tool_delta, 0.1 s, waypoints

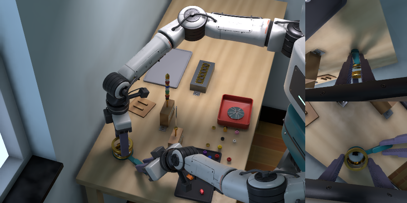R -120 1231 1012, 0 100 0, 28 0 -96, 70. L -51 1260 942, -47 74 47, -71 0 -71, 21. Base. Camera 1279, -1 72 70, 100 2 0

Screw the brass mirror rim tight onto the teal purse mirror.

R499501503500500500490 L500500500501500500479 B500500500
